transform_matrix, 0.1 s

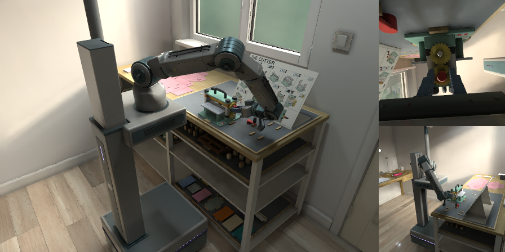R 427 -198 109, 1 94 -34, -100 1 0, 29. Base. Camera -490 -985 738, 53 67 -52, 78 -62 -2
matrix: -0.005 -1.000 0.013 0.427 -0.344 0.014 0.939 -0.198 -0.939 0.000 -0.344 0.109; gripper: 0.029
base: 0.000 0.000 0.000

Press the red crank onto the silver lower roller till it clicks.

matrix: -0.005 -1.000 0.012 0.428 -0.346 0.013 0.938 -0.197 -0.938 0.000 -0.346 0.109; gripper: 0.034
